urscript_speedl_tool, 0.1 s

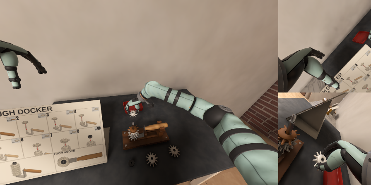R -27 431 395, -1 100 -1, -100 -1 9, 29, tips 13 18 105, 19 59 106, 6 61 106. L -327 135 260, 0 100 0, 14 0 -99, 81, tips 13 10 103, 18 -89 104, 3 -90 105. Base. Camera 531, 2 58 82, 100 -3 0

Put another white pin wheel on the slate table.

speedl(in_tool([-0.015, -0.002, 0.143, 0.00, -0.01, -0.68]), a=5) # right
rq_move(211) # right
set_thumb([0.000, 0.000, 0.000]) # right
set_index([0.000, 0.000, 0.000]) # right
set_middle([0.000, 0.000, 0.000]) # right
speedl(in_tool([0.000, 0.000, 0.000, 0.00, 0.00, 0.00]), a=5) # left
rq_move(0) # left
set_thumb([0.000, 0.000, 0.000]) # left
set_index([0.000, 0.000, 0.000]) # left
set_middle([0.000, 0.000, 0.000]) # left
set_base([0.000, 0.000, 0.00])
